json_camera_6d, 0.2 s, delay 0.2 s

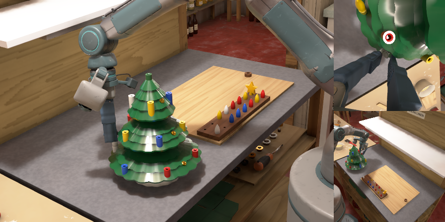R -143 67 1199, 10 97 21, 11 20 -97, 20. Camera 690, -6 -89 -45
{"arm": {"position": [-0.143, 0.067, 1.199], "rotation": [0.989, -0.116, 0.092, 0.114, 0.200, -0.973], "gripper": 0.020}}

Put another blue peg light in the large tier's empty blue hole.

{"arm": {"position": [-0.132, 0.009, 1.200], "rotation": [0.999, -0.036, 0.006, 0.014, 0.223, -0.975], "gripper": 0.020}}
